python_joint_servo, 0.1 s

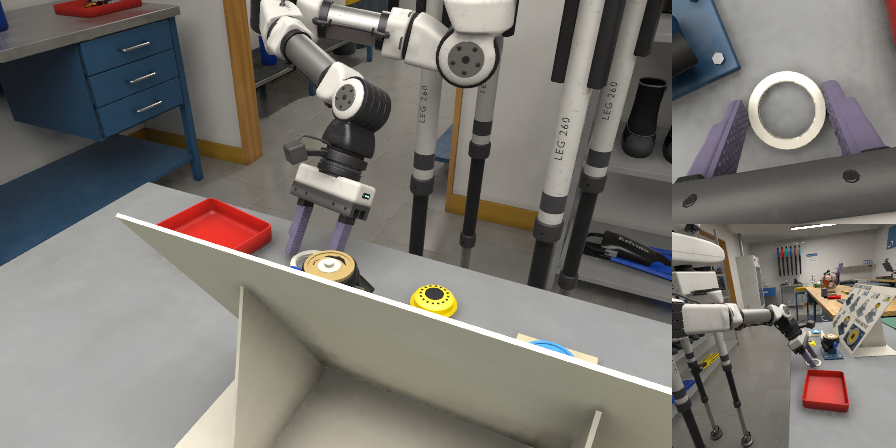R joints 67 101 -96 140 -120 69 80, 675 18 19, 54 3 -84, 3 -100 -1, 60. Torso joints 573. Camera 1105 471 462, -62 -58 -53, -67 74 -3
arm.servo_j([1.168, 1.760, -1.667, 2.438, -2.096, 1.202, 1.391])
arm.gripper.move(0.060)
torso.move(0.573)

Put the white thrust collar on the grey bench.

arm.servo_j([1.164, 1.762, -1.668, 2.432, -2.085, 1.203, 1.386])
arm.gripper.move(0.075)
